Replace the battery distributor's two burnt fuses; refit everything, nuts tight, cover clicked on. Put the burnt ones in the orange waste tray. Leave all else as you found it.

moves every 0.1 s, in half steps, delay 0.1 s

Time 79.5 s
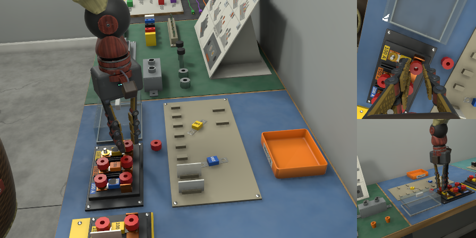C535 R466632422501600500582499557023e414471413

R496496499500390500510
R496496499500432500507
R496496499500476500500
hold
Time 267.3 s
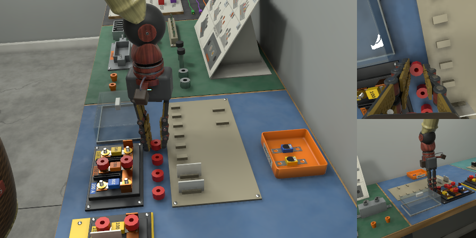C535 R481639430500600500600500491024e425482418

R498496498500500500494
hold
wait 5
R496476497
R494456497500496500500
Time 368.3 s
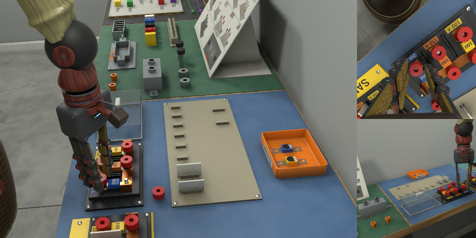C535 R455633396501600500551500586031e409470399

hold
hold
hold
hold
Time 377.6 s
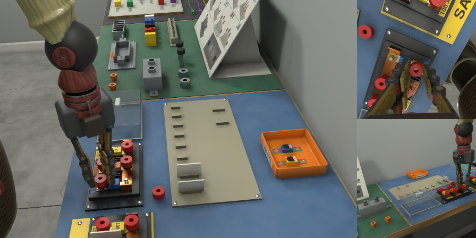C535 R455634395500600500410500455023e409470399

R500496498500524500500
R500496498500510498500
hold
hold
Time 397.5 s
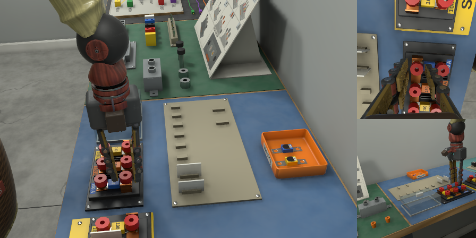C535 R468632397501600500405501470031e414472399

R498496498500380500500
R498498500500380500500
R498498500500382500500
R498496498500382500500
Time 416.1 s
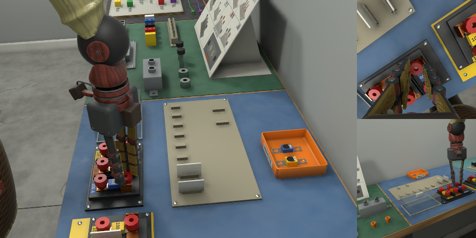C535 R468632397500600500447500415022e415472399

R500496500500590498500
R500496500500570498500
R500496500500552498500
R500496498500534498500
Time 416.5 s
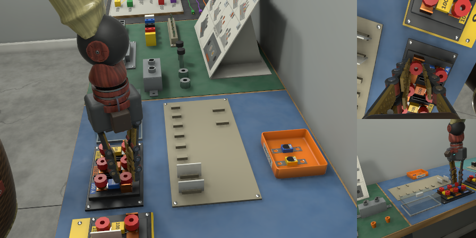C535 R468632397500600500408500462023e415472399

hold
R500496498500506500500
hold
hold
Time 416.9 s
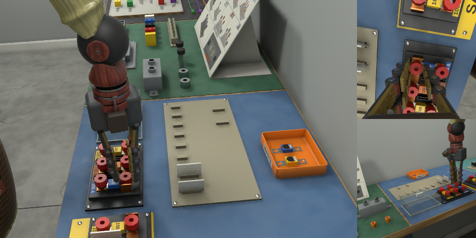C535 R468632397500600500404500472022e415472399

R500496498500500498510
R500496498500500498508
hold
hold
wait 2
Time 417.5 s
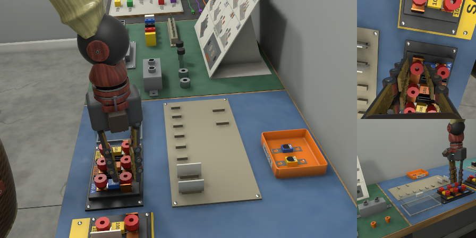C535 R468632397501600500404501472031e415472399

hold
hold
R500478500500498500500
R504460501500492500483
R518458503500474500500
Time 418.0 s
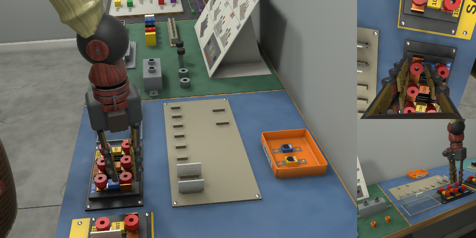C535 R468631397501600500404501472031e413471399

R531472507500458500500
R547486511500442502500
R557496512500430502500
R562500515502422500500
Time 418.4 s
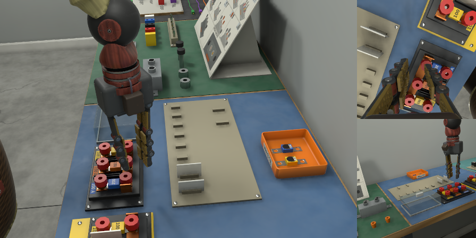C535 R475625399500600499417500445027e414470401

R566498516502416498500
R564496516500416498500
R560498515500420498500
R553500512500432498500
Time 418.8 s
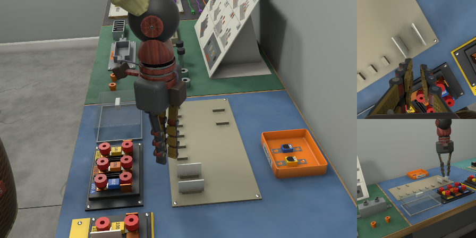C535 R490625402500600500464500407014e422475402

R541504508500448498500
R523514505500466500500
R514522504500480498500
R504516501500490498500
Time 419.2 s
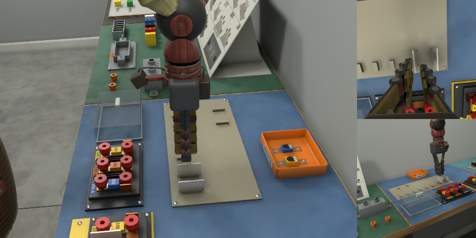C535 R500627404500600500504500400014e428480403

hold
hold
hold
R498506500
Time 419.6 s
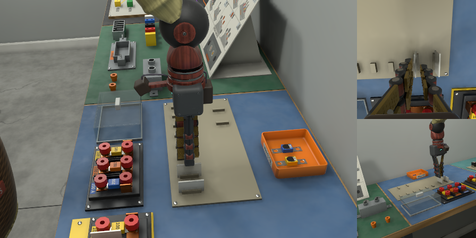C535 R500630405500600500508500400014e430481403

R498516500
R498518500
R498514498
R496508497
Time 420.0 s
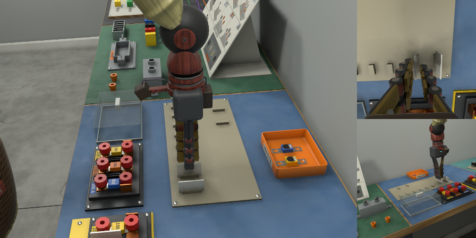C535 R500633405500600500508500400014e431483404

hold
hold
R496496499502500500486
hold
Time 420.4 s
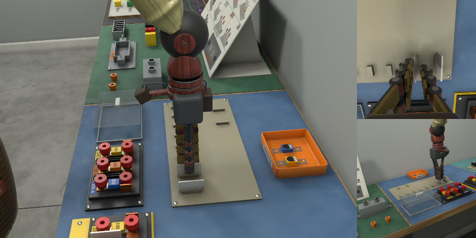C535 R500634405501600500508500400014e432484404

hold
hold
hold
hold
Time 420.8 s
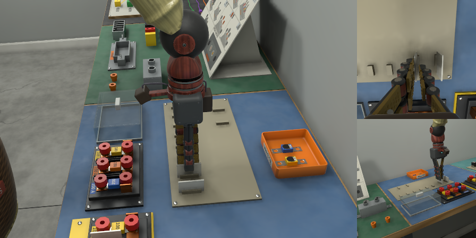C535 R500634405500600501508501400005e432484403

hold
hold
hold
hold
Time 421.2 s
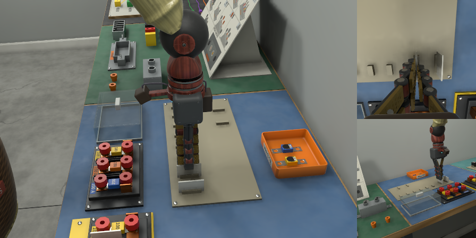C535 R500634405500600501508500400002e432484403

hold
hold
R498478498
R494458499
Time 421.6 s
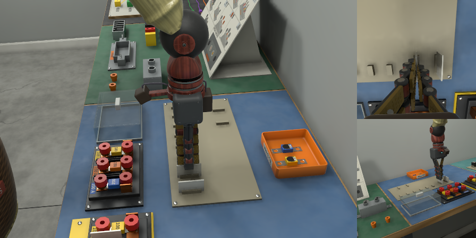C535 R500634405500600501508501400001e432484403

R477440503500500498500
R456436508501500496500
R435454513499500494500
R419478516501500494500
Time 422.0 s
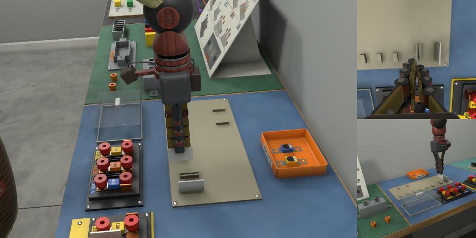C535 R494622406503600501508500400001e423476404

R402494520501500494500
R394496523501500494500
R392498522501500494500
R398500519501500492500
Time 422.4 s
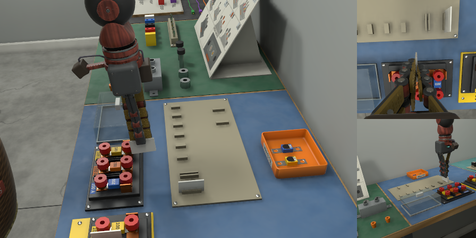C535 R473621411509600500508500400001e408467406

R415506516501500494500
R433514512501500496500
R460526508
R481534503
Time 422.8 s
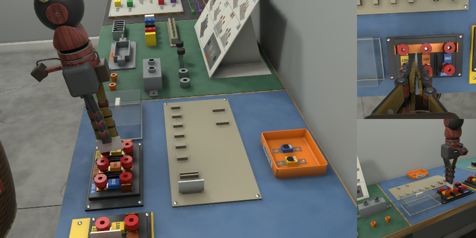C535 R456624415514599500508499400001e397463408

R492522499
hold
R496494497
hold
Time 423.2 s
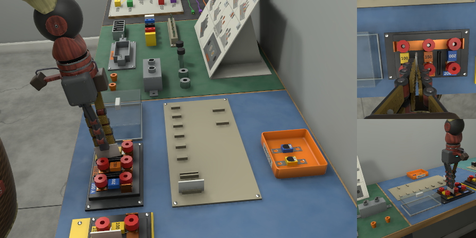C535 R455628415513599501508500400001e399465408

hold
R498498498502500498500
R498500498
R496504497
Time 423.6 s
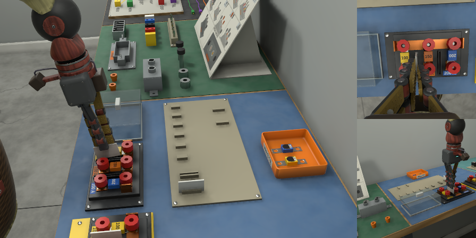C535 R455628415514599502508500400001e399465408

R496506499
R494504499
R494500497500500502500
R498498498501500508500
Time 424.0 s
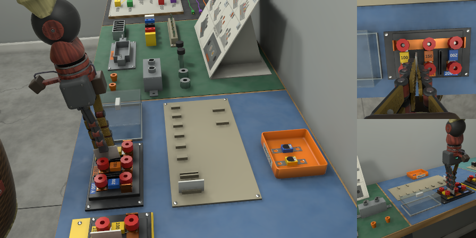C535 R454629415514599501508500400001e400466408

R502500498500500516500
R504504499499500518500
R502506498498500514500
R500504500499500506500
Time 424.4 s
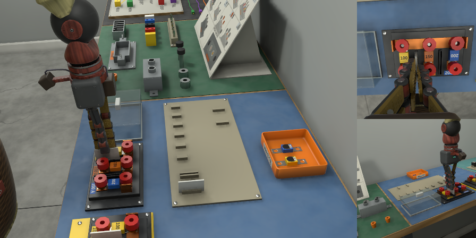C535 R455630415502600501508501400001e405467408

R498502500
hold
hold
R498498498500500500510
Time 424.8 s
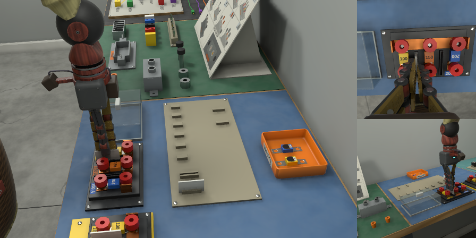C535 R455631415501600501508501400001e407469409

R498498498500500500508
hold
hold
hold
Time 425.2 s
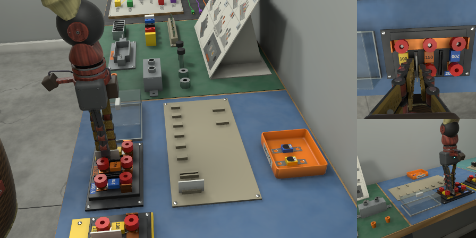C535 R455631415501600501508501400012e407469409

hold
hold
hold
R500478498
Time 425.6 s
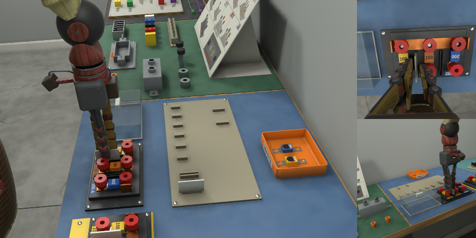C535 R455631415501600501508501400014e407469409

R507462495
R526458486
R544466474
R566480465
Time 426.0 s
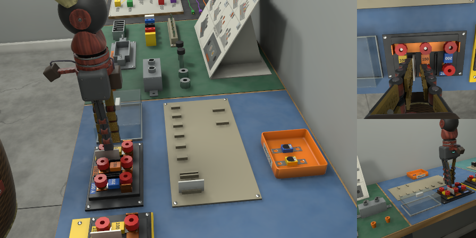C535 R459625413501600501508501400014e404466408

R580496461
R591502457
R600502452
R596500451498500500500
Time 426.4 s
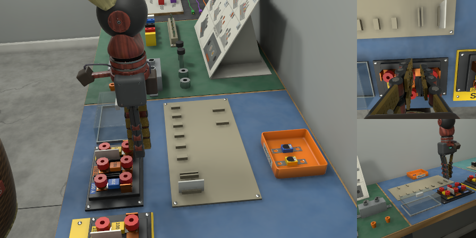C535 R478624405500600501508501400014e413470404

R590500455
R574502462
R557506470
R535516481
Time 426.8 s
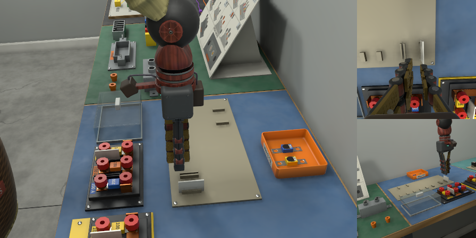C535 R497625396499600501508501400014e425477399

R520524489
R507518495
hold
hold
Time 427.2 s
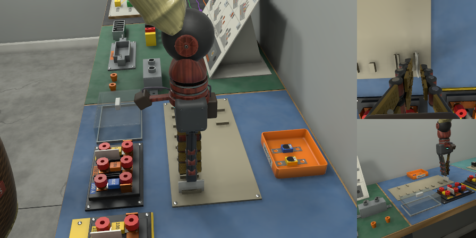C535 R501630394500600500508500400014e430482398

R496496499
hold
R498506500
R498514500
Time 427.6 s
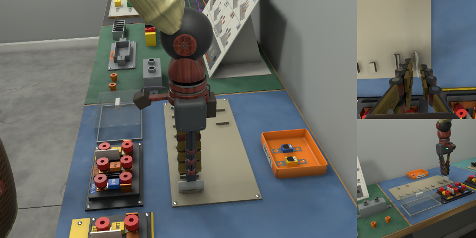C535 R501630394500600500508500400014e430482398

R496518499
R498514498
R498508498
hold
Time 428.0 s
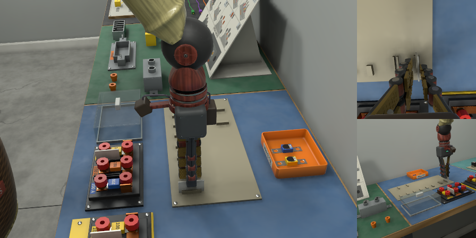C535 R501634394500600500508500400014e432484398

hold
R496496499500500498486
hold
hold
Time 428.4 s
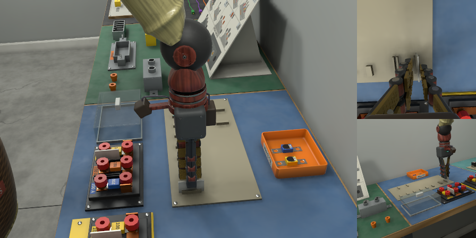C535 R501634394501600500508500400014e432485398

hold
hold
R498496498
hold
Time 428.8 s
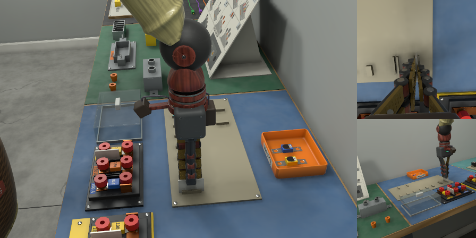C535 R501634394501600500508500400002e432485398

hold
hold
hold
R496478499
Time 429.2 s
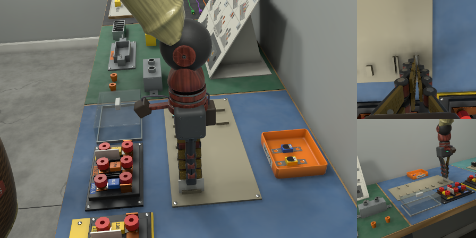C535 R501634394501600500508500400001e432485398

R492458499
R477440503
R459438506500500498500
R436454509501500496500
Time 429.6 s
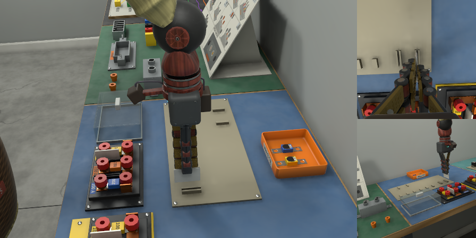C535 R498625394502600500508500400001e427479398

R417478512501500494500
R403492516501498492500
R392496518501498492500
R392498518501500494500
